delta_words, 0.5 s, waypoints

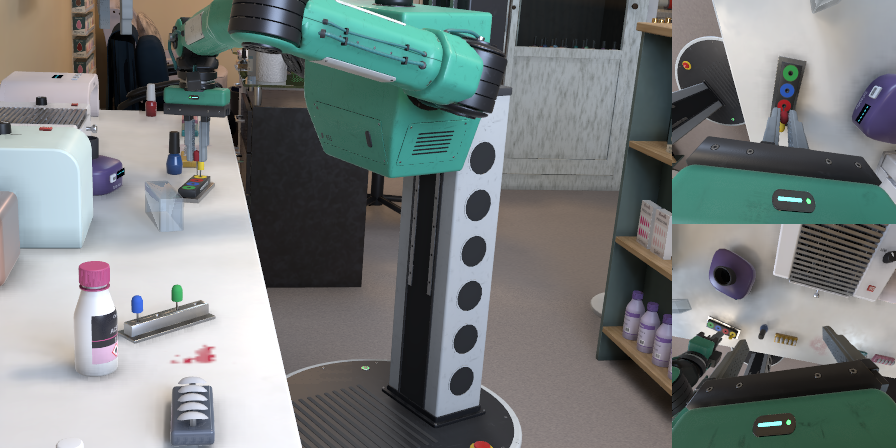R -419 158 1816, 0 100 0, -54 0 84, 110. L -235 367 1646, 1 100 -3, -99 1 11, 12. Base. Camera 1218, 1 28 96, 100 -5 0

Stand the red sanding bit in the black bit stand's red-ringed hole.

R near 1 tipaway 0 L down 20 tipnear 2 tipleft 1 close 5 B500500500
